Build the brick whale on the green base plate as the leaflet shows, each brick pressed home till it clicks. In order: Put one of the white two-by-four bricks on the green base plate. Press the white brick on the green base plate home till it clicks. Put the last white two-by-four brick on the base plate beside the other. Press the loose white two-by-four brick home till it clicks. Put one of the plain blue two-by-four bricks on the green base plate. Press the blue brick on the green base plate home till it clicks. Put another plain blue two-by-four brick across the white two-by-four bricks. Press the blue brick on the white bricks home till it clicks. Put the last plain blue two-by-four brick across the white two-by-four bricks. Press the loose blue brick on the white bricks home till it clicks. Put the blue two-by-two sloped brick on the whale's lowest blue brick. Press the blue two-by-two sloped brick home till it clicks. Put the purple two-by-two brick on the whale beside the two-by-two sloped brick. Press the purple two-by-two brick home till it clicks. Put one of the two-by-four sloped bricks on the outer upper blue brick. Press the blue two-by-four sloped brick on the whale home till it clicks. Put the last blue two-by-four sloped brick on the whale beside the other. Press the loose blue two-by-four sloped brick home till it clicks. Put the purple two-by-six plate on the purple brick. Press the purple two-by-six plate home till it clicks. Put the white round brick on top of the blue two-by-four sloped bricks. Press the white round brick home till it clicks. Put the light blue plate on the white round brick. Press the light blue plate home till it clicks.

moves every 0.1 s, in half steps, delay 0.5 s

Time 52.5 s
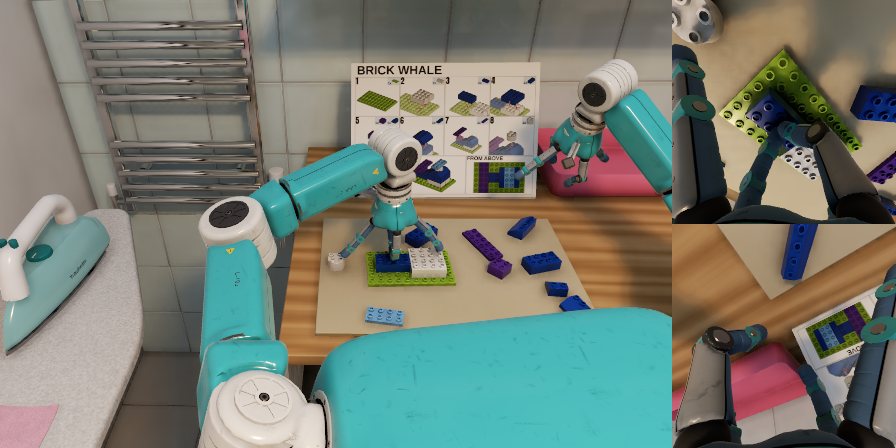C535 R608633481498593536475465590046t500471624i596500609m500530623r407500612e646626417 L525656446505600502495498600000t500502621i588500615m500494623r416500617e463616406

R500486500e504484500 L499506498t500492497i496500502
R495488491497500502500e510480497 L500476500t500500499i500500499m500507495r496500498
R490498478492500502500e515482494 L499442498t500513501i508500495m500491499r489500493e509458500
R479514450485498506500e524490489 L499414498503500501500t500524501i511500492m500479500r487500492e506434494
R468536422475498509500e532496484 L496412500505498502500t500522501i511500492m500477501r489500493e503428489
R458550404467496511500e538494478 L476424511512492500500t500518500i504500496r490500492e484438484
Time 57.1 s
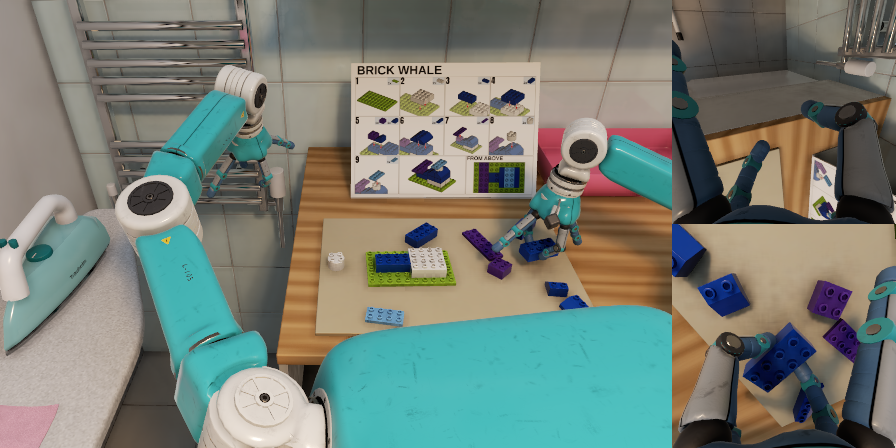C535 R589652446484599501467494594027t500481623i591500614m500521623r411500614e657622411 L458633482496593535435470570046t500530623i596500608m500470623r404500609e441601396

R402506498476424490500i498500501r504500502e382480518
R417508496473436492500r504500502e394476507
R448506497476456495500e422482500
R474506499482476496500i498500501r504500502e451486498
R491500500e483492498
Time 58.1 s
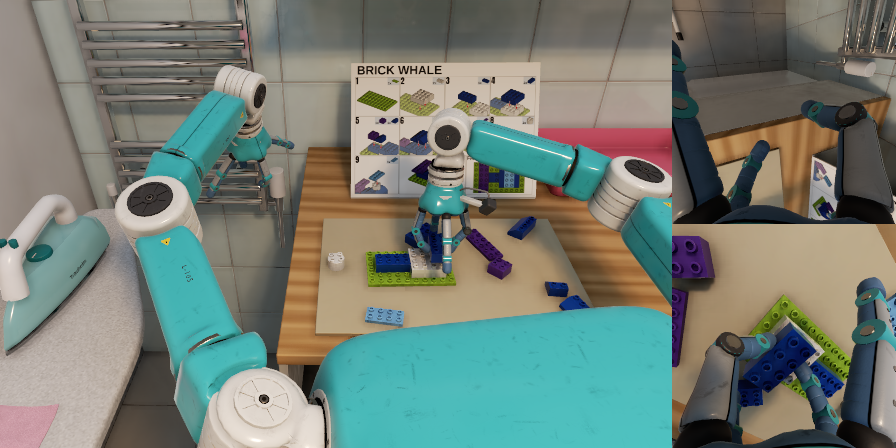C535 R544651444500598482400500501027t500481623i581500619m500521623r422500621e610611424 L458633482496593535435470570046t500530623i596500608m500470623r404500609e441601396

hold
R500498500i498500501
hold
hold
R502498499
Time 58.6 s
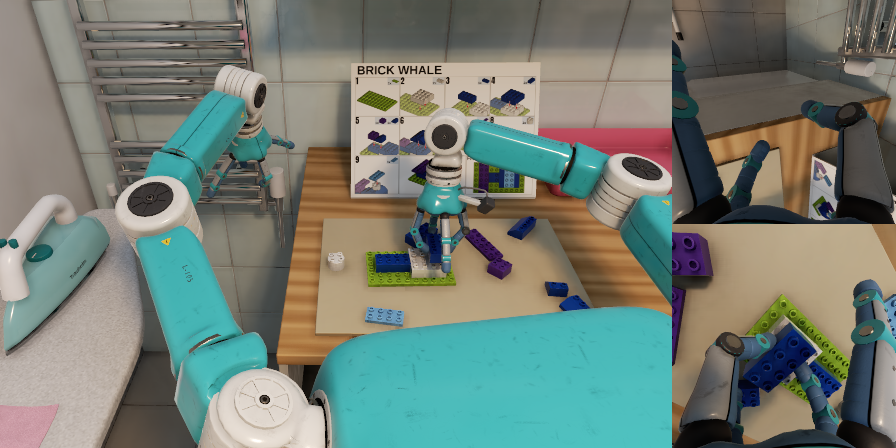C535 R544651443500598482400500501027t500481623i579500620m500521623r424500622e610610424 L458633482496593535435470570046t500530623i596500608m500470623r404500609e441601396

hold
R502500499500498500500
R499502498503496501500
R499506498
R501508497504496500500
R502510499
R502508499503498501500
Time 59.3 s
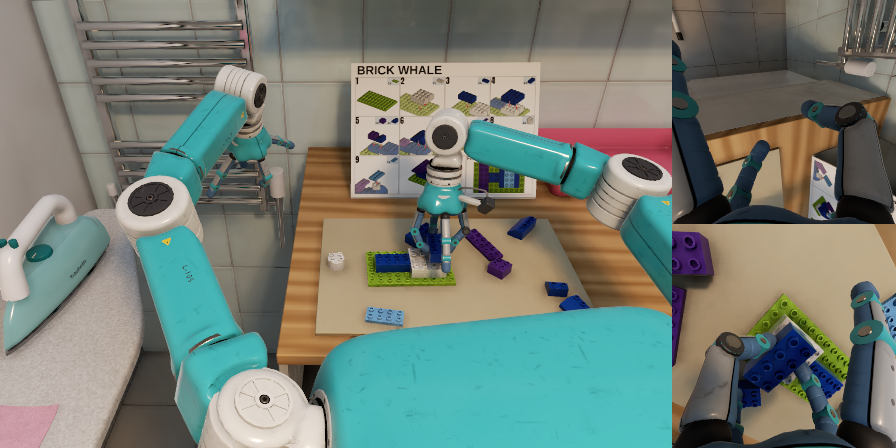C535 R544651444500598482400500501027t500481623i578500621m500521623r424500622e610610424 L458633482496593535435470570046t500530623i596500608m500470623r404500609e441601396

hold
hold
R500498500
R500496500
R499496498
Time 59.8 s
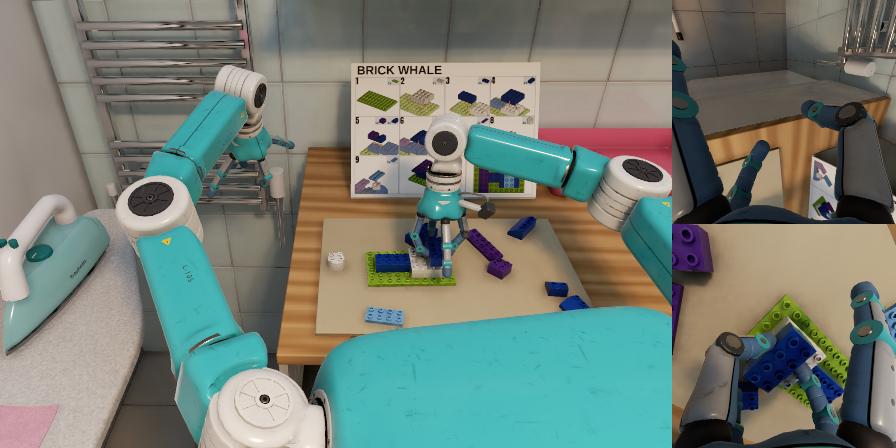C535 R544653444500599485400500498027t500481623i577500621m500521623r424500622e610611424 L458633482496593535435470570046t500530623i596500608m500470623r404500609e441601396

hold
R499500498
R499502498
R502502499
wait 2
Rt500506498m500489496
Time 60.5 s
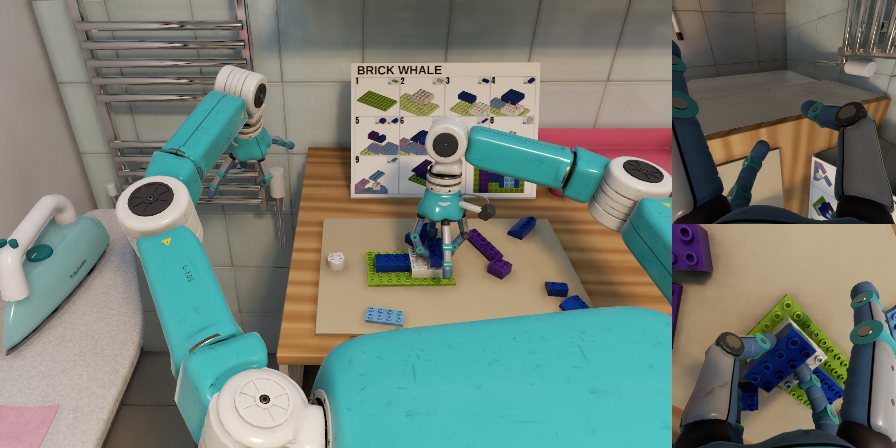C535 R544654444500599485400500497027t500481623i577500621m500521623r424500622e611612424 L458633482496593535435470570046t500530623i596500608m500470623r404500609e441601396

Rt500502499m500496499
Rt500499500m500501500
Rt500498500m500502500
Rt500497500m500503500
Rt500496500m500504500
Rt500495500i509500495m500504500r490500495
Rt500496500i511500493m500502500r486500492
Rt500497500i511500493r486500491
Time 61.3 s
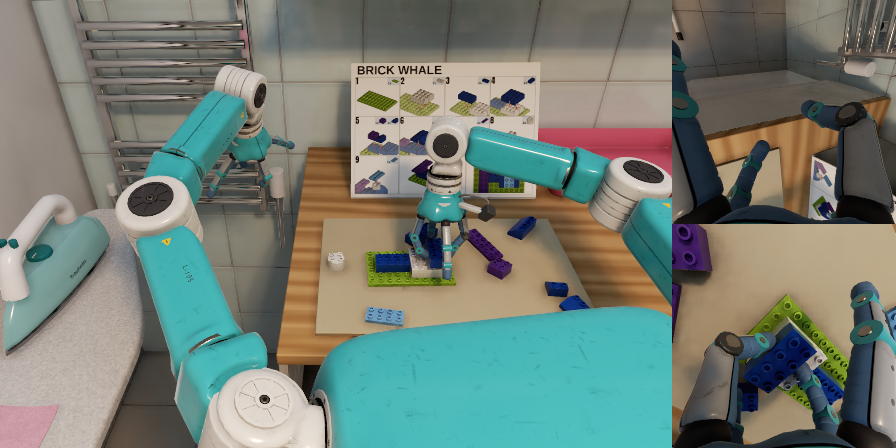C535 R544654444500599485400499497030t500480623i577500621m500523623r424500622e611612424 L458633482496593535435470570046t500530623i596500608m500470623r404500609e441601396

Ri509500493r490500492
R499496498i509500493r493500494
R499486498i507500494r494500495
R499476498500498500500t500504500i505500496m500495500r495500496
R500470500t500505500
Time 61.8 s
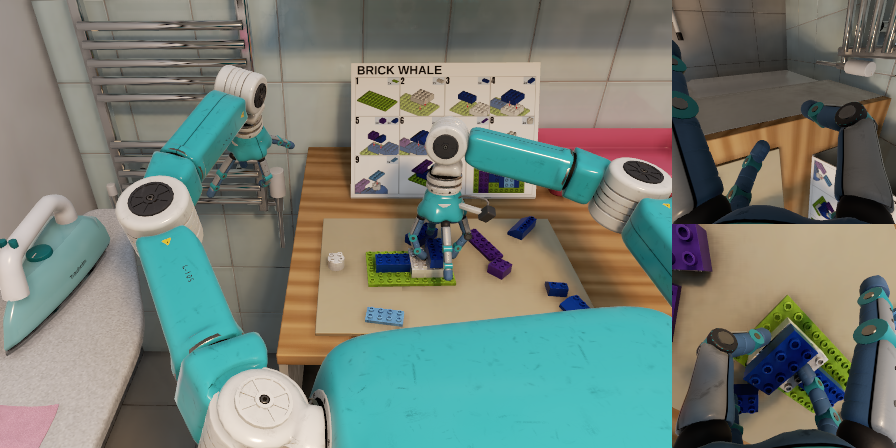C535 R544654444500599485400500497039t500474623i585500617m500527623r415500617e611612424 L458633482496593535435470570046t500530623i596500608m500470623r404500609e441601396

R500472500m500495500
R500482500503500501500t500505500m500494500
R500492500504500500500t500505500m500495500
R501496502507500501500t500505500m500494500
R499498503509500500500t500505500m500494500
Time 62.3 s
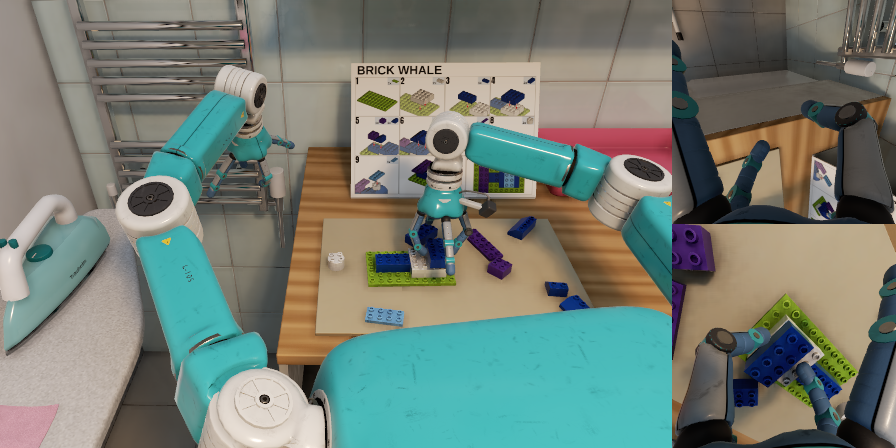C535 R544651443500599485400499497037t500475623i595500609m500525623r405500609e611611424 L458633482496593535435470570046t500530623i596500608m500470623r404500609e441601396

R499498503509500500500t500505500m500494500
R499498503509500500500t500505500m500494500
R499498503509500500500t500505500m500494500
R498498501509500500500t500505500m500494499
R500498500507500501500t500505500m500494499
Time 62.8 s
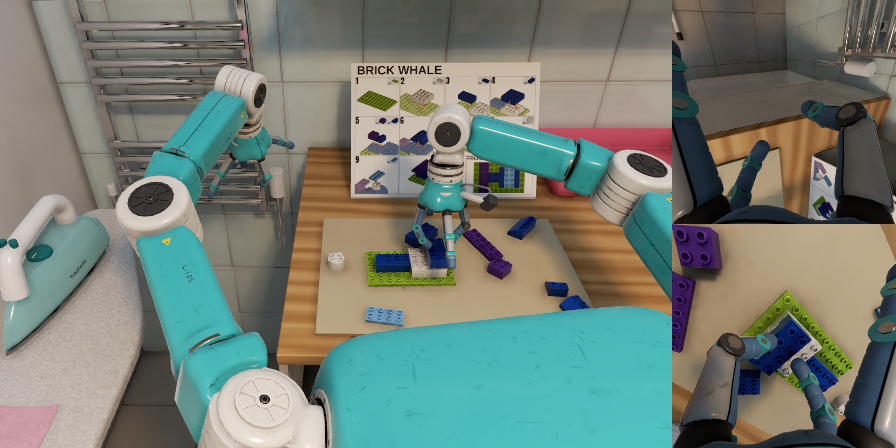C535 R544648444500599490400500497020t500483623i596500609m500517624r404500608e611608424 L458633482496593535435470570046t500530623i596500608m500470623r404500609e441601396

R501498502507500501500t500505500m500494500
Rt500505500m500495500
R500498500t500505500m500495500
R500504500t500504498m500494497r501500501
R500512500t500507496i496500503m500488494r504500503
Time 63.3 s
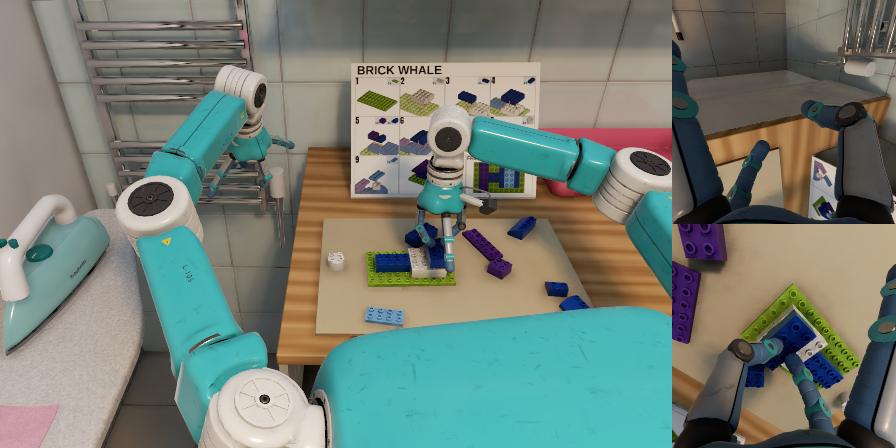C535 R544648445500600497400500496006t500490623i596500609m500510623r404500608e611608423 L458633482496593535435470570046t500530623i596500608m500470623r404500609e441601396

R499520498t500505497i495500504m500492496r505500504
R496526497t500507496i495500504m500489493r505500504
R496530497t500509495i495500504m500484490r505500504
R496532497i495500504r505500504
R497530499i494500504m500485491r506500504
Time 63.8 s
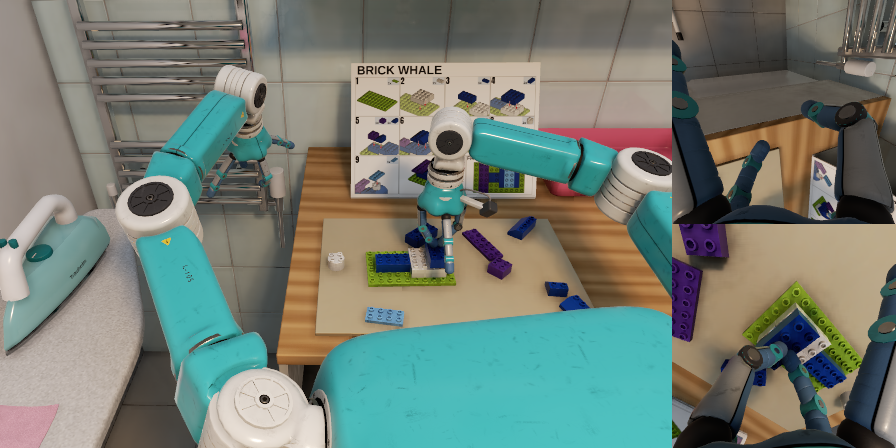C535 R544649446500600500400500496000t500495623i596500609m500505624r404500609e612608424 L458633482496593535435470570046t500530623i596500608m500470623r404500609e441601396

R499530498497500499500i494500504r506500504
Ri494500504r506500504
Ri494500503r506500503
Ri494500503r506500503
Ri494500503r505500503
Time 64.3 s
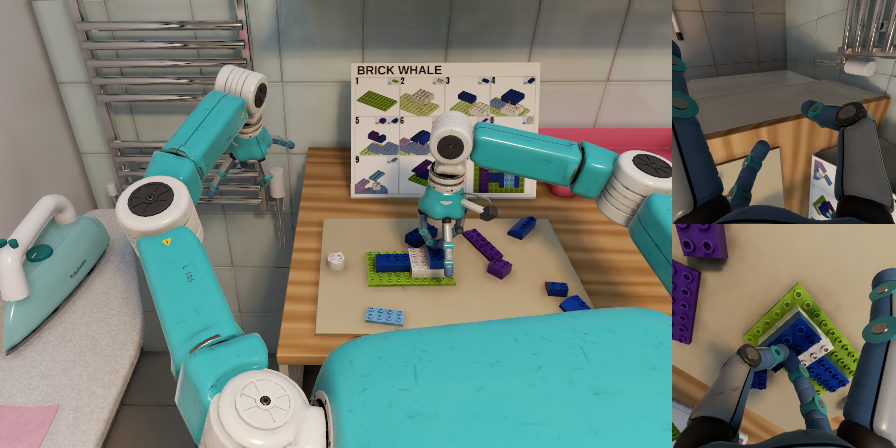C535 R544651446500600501400500497000t500497621i588500615m500505623r412500615e613609424 L458633482496593535435470570046t500530623i596500608m500470623r404500609e441601396

R497526499i495500502r505500503
R500516500i496500502r504500502
R500502500
R501484502501498502500t500499499i504500498m500494495r496500498
R499466507505492504500t500486501i511500494m500511499r488500493
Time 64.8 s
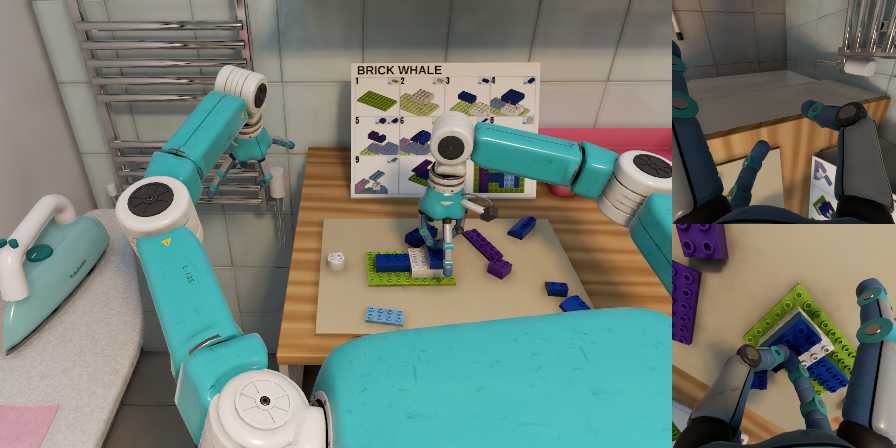C535 R545651446500600501400500497000t500497621i579500620m500505623r421500620e613609424 L458633482496593535435470570046t500530623i596500608m500470623r404500609e441601396

R498466522514480508500t500478502i515500491m500523500r485500491
R496484537523466512500t500488502i513500492m500511501r487500491
R494504551524450510500t500495500i509500494m500508501r488500491e514506501
R493516561519442505500t500493499i507500495m500509500e501506502
R491520565512442500500t500484499i505500496m500517500e483510503
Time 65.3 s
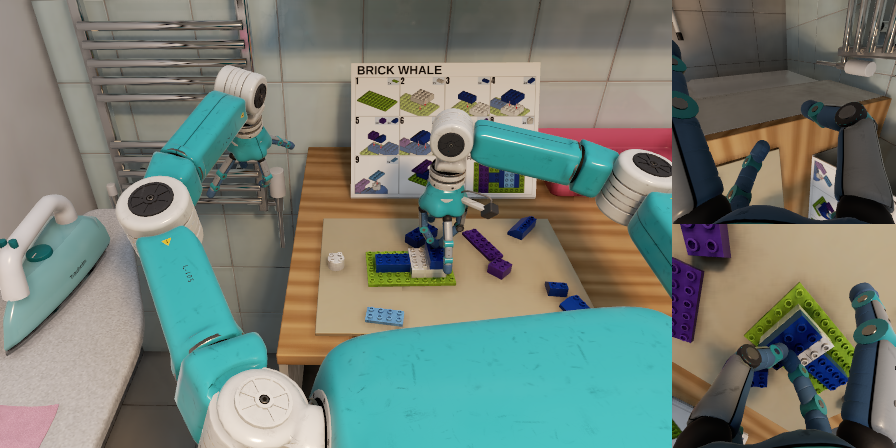C535 R545649446499600501400499495000t500495622i577500621m500505623r422500621e613609424 L458633482496593535435471570046t500530623i596500608m500470623r404500609e441602396

R492520559506446494500t500477500m500524500
R493518545502458495500t500480500m500521500
R495510528501472497500t500488500i501500499
R499504510
R499500503500496500500
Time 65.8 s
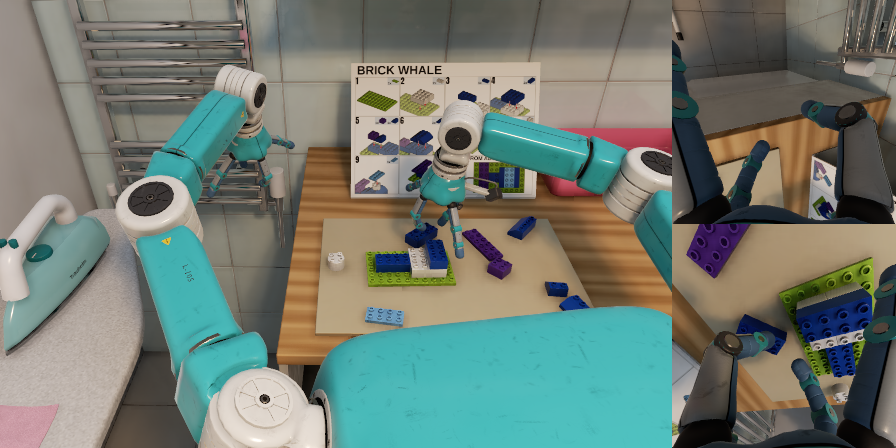C535 R543648459488598516411496455031t500477623i594500610m500522623r405500609e615608424 L458633482496593535435470570046t500530623i596500608m500470623r404500609e441601396

hold
hold
hold
hold
R501506497
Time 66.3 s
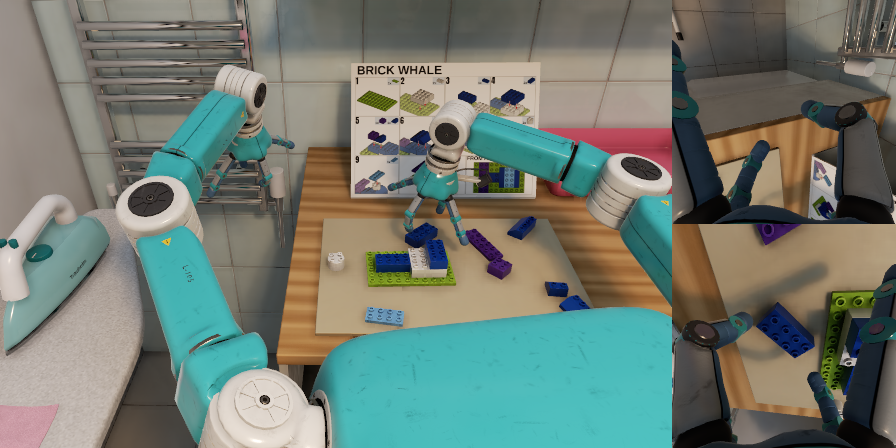C535 R542651468488598513426500433076t500455623i595500610m500545623r404500608e609610424 L458633482496593535435470570046t500530623i596500608m500470623r404500609e441601396

R501516497503502501500
R501528497
R500534496t500504500i501500499m500496500
R500530496t500505500m500495500
R501520497t500505500
R500510500t500505500m500495500
Rt500505500m500495500
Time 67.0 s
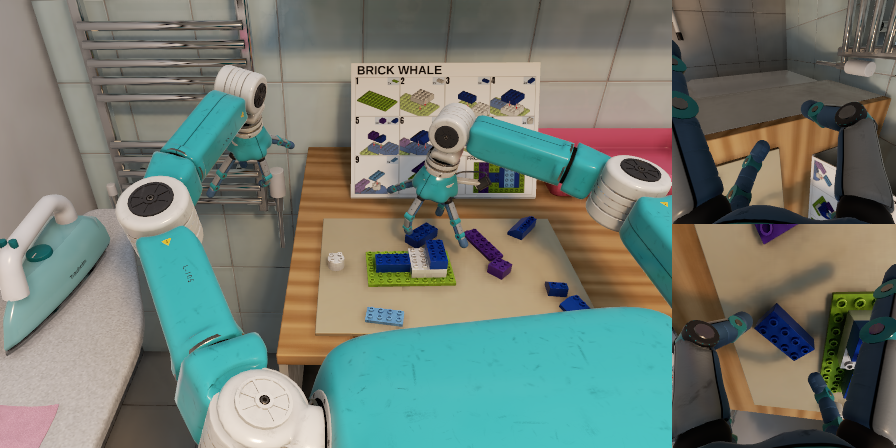C535 R541653468487598514426500433077t500455623i595500610m500545623r404500608e610611424 L458633482496593535435470570046t500530623i596500608m500470623r404500609e441601396

Rt500505500m500495500
Rt500505500m500495500
Rt500501500m500498500
Rt500505499i501500499m500493499r502500501
R501496497t500508498i498500502m500487497r505500504
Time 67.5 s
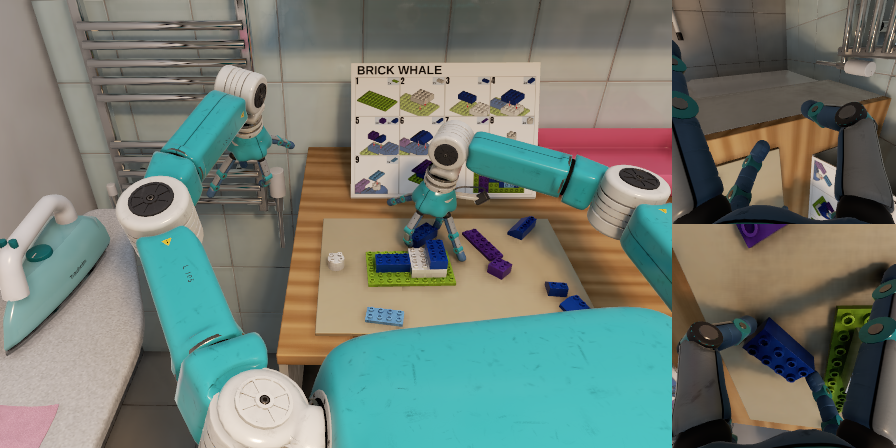C535 R541661468487598514426500433066t500461623i595500610m500540623r404500608e611615424 L458633482496593535435470570046t500530623i596500608m500470623r404500609e441601396

Rt500510497i495500504m500485496r505500504
Ri494500505r505500504
Rt500511497i494500505m500485496r505500504
Ri495500504r505500504
Ri496500503r506500504
R499490498r506500504
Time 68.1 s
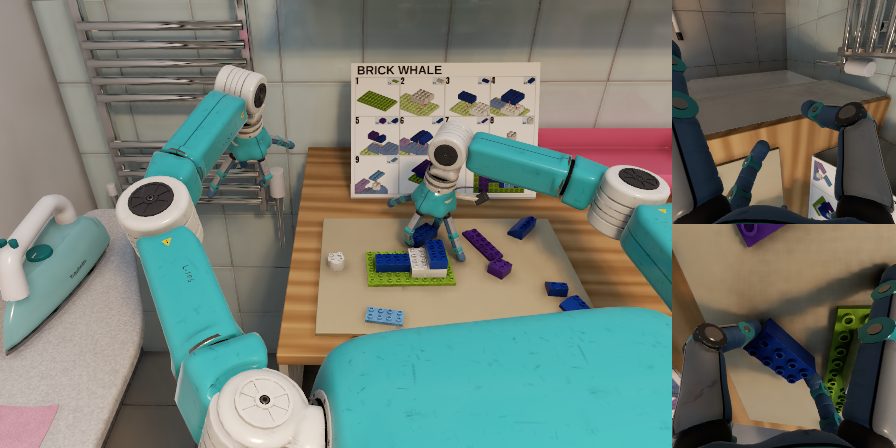C535 R541660468487598514426500433059t500464623i593500611m500537623r406500610e611615424 L458633482496593535435470570046t500530623i596500608m500470623r404500609e441601396

R499476498501500502500i497500502r506500504
R500458496504496503500r506500503
R499442489508490502500r506500503
R494438473512474500500
R491444455517454497500i499500501r505500502
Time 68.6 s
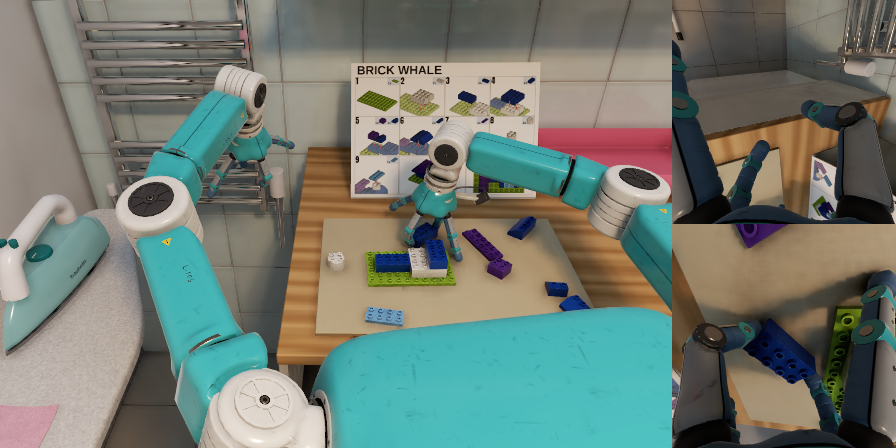C535 R541660468487598514426500433059t500464623i587500616m500536623r415500617e611615424 L458633482496593535435470570046t500530623i596500608m500470623r404500609e441602396

R488462442517440493500e521476497
R486484434510432490500e512486498
R487498436500432491500i500500499e503500501
R488506442487436493500e492508502
R491508459481450495500
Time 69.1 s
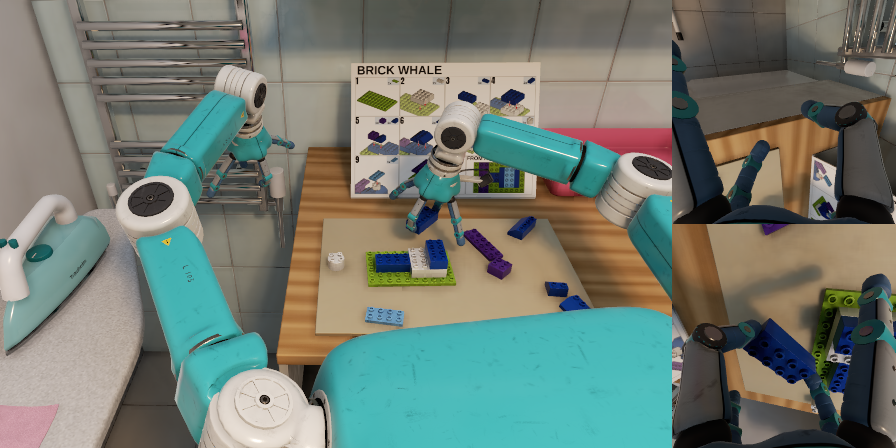C535 R540647462483597520441507420059t500464623i585500618m500536623r422500621e615609424 L458633482496593535435470570046t500530623i596500608m500470623r404500609e441601396

R493504476482472496500
R498506488487488498500
hold
hold
R500496500500500500500
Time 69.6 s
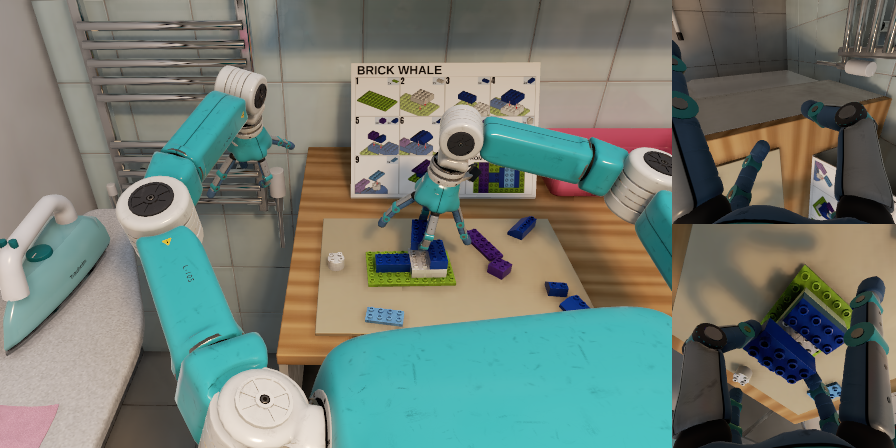C535 R537646447481598509492507401059t500464623i582500620m500536623r425500621e616608424 L458633482496593535435470570046t500530623i596500608m500470623r404500609e441602396

hold
hold
R499500498501500502500
R499504498
R503508501501500502500
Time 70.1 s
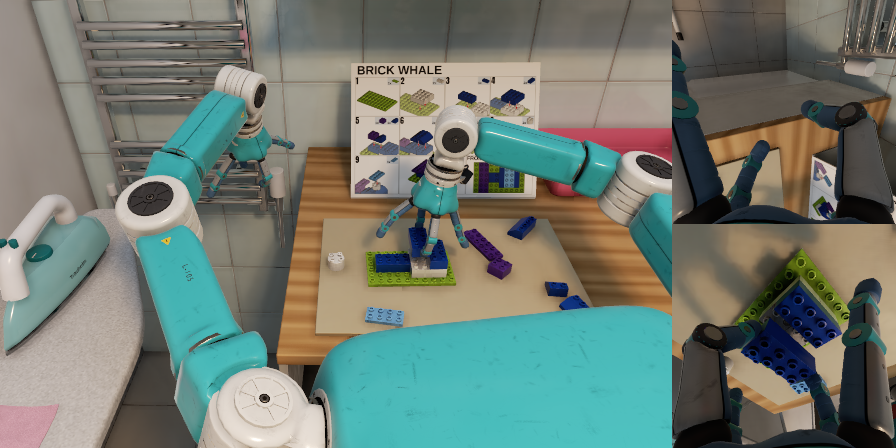C535 R536647445482598500501500400059t500464623i581500620m500536623r425500621e614609424 L458633482496593535435470570046t500530623i596500608m500470623r404500609e441601396

R503512501
R502514499
R503516498
R503516498
R502514499
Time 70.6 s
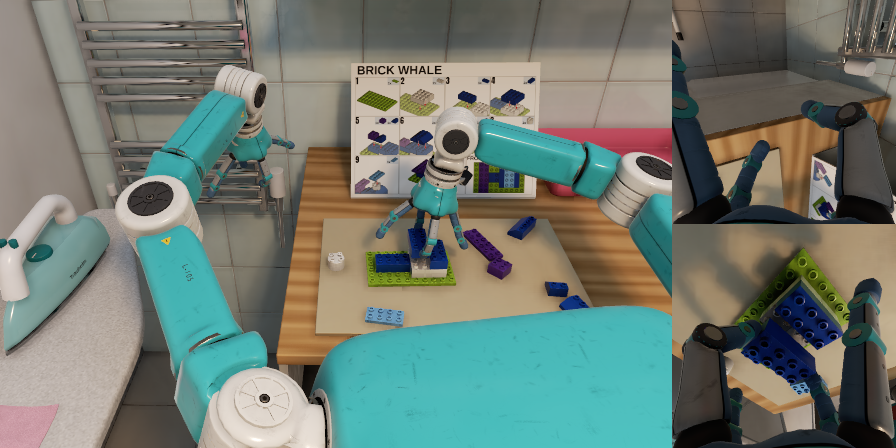C535 R536648445481598500501500400059t500464623i581500620m500536623r425500621e614610424 L458633482496593535435470570046t500530623i596500608m500470623r404500609e441601396

R500510500
R500506500
hold
hold
Rt500508499i503500498m500489498
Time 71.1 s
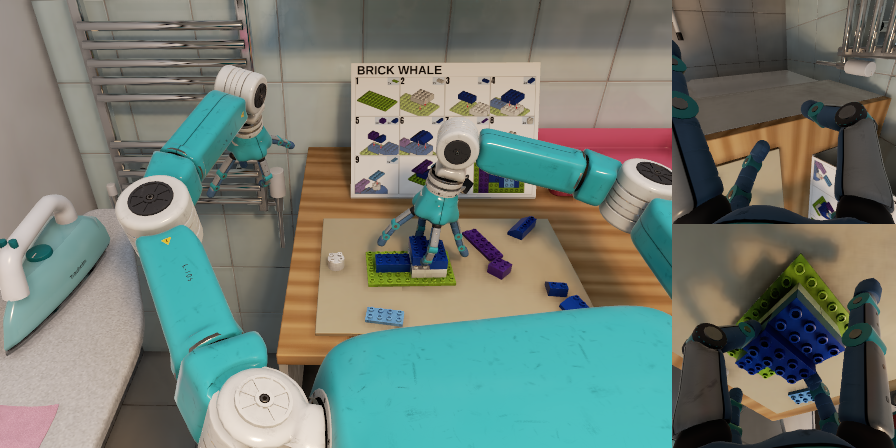C535 R537653445481598500501501400059t500464623i581500620m500536623r425500621e616613424 L458633482496593535435470570046t500530623i596500608m500470623r404500609e441601396

Rt500503500i501500499m500496500
Rt500499500i501500500m500501500
Rt500498500m500502500
Rt500497500m500503500
Rt500496500m500503500
Ri503500498r496500498
Ri507500495r491500495
Ri511500492r488500494
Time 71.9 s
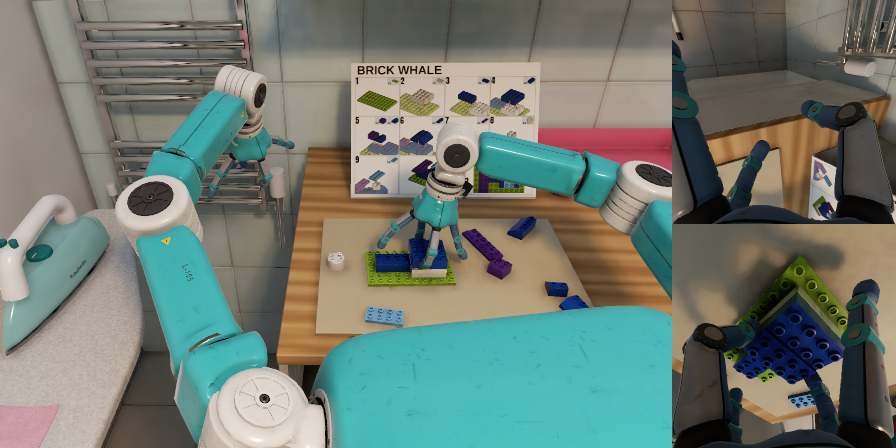C535 R537654445481598500501501400060t500464623i579500621m500537623r425500621e616614424 L458633482496593535435470570046t500530623i596500608m500470623r404500609e441601396

R501486497i511500492r486500492
R501476497t500504500i510500492m500496500r486500490
R499470498t500505500m500495500
R500472500t500505500m500495500r494500495
R500482500500498500500t500505500m500495500
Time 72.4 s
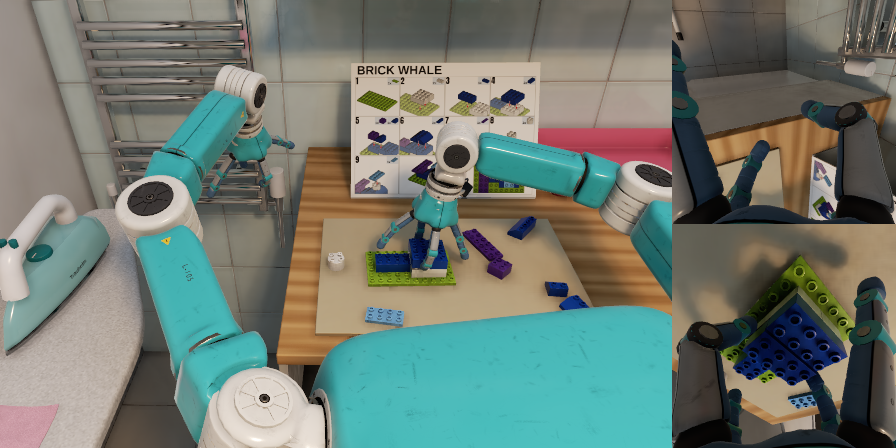C535 R537654445481598500501501400068t500459623i584500618m500541623r420500619e616614424 L458633482496593535435470570046t500530623i596500608m500470623r404500609e441601396

R499492498499498498500t500505500m500495500
R499498498500500496500t500505500m500495500
R499498498501500493500t500505500m500495500
R497496499501500493500t500505500m500495500
R497496499500500496500t500505500m500495500
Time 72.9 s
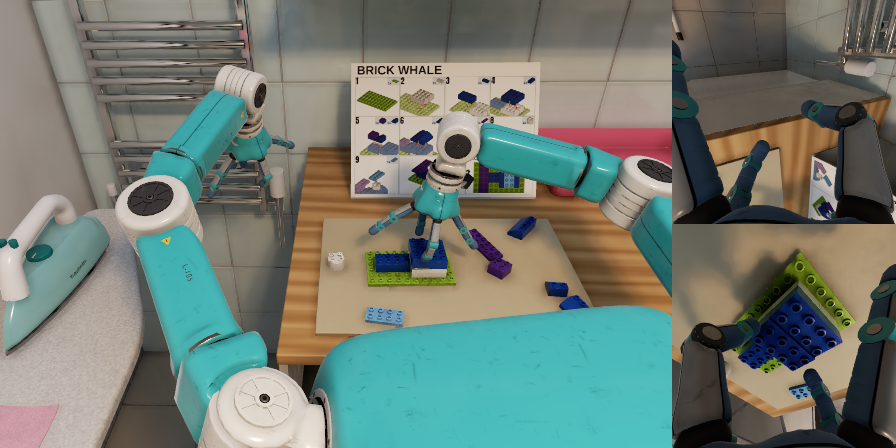C535 R537649445481598500501501400061t500463623i594500611m500537623r405500609e615611424 L458633482496593535435470570046t500530623i596500608m500470623r404500609e441601396

R499498498500500496500t500505500m500495500
R499498498501500493500t500505500m500495500
R497498499501500493500t500505500m500495500
R499498498499500494500t500505500m500495500
R499498498500500496500t500505500m500495500
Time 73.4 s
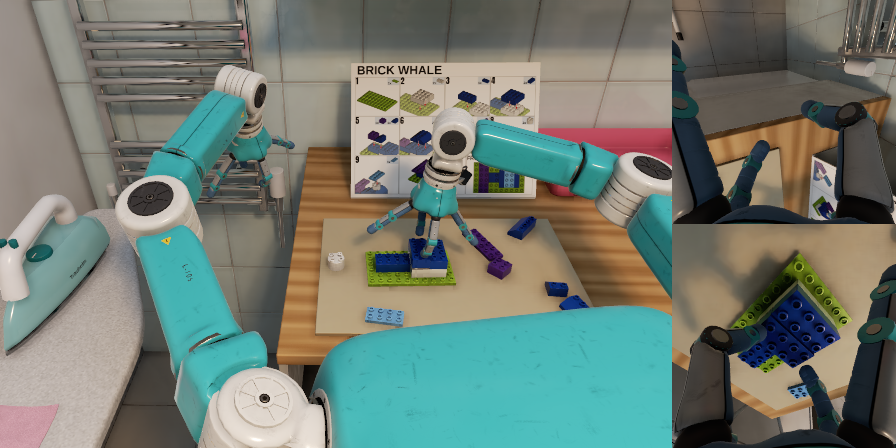C535 R537648445485599500502500400047t500471623i594500611m500531623r403500608e613610424 L458633482496593535435470570046t500530623i596500608m500470623r404500609e441601396

R499496498502500495500t500505500m500495500
R498496497501500493500t500505500m500495500
R499498498501500493500t500505500m500494500
R497498499499500494500t500505500m500494500
R497498499500500496500t500505500m500494500
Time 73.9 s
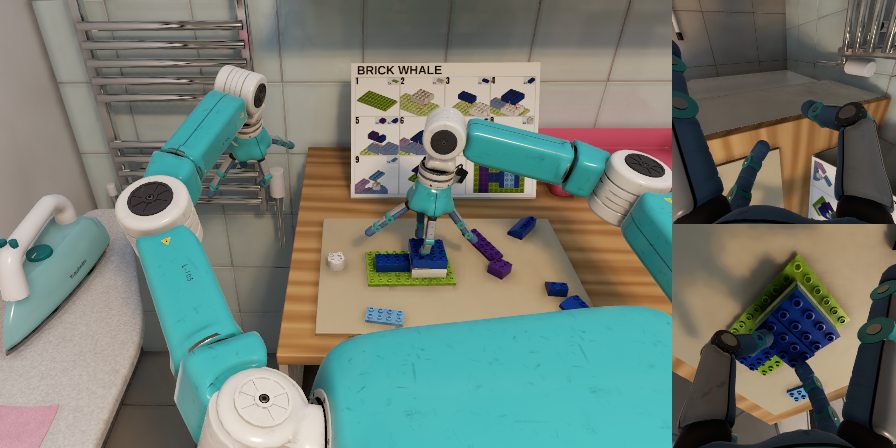C535 R537648445491600500502500400031t500479623i594500611m500523623r403500608e609608423 L458633482496593535435470570046t500530623i596500608m500470623r404500609e441601396

R499498498500500496500t500505500m500494500
R499498498502500495500t500505500m500494500
Rt500505500m500494500
Rt500505500m500494500
R502504499t500505500m500493500
